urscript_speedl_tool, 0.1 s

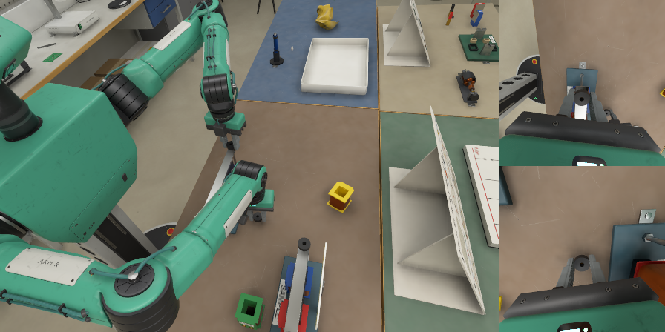R -74 772 446, -1 100 0, -99 -1 13, 28. L -139 626 627, 0 100 0, 92 0 -38, 28. Base. Camera 1590, -10 76 64, 99 13 0

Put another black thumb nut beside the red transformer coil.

speedl(in_tool([0.007, 0.020, -0.142, 0.00, 0.00, -0.87]), a=5) # right
rq_move(214) # right
speedl(in_tool([0.000, 0.000, 0.000, 0.00, 0.00, 0.00]), a=5) # left
rq_move(214) # left
set_base([0.000, 0.000, 0.00])
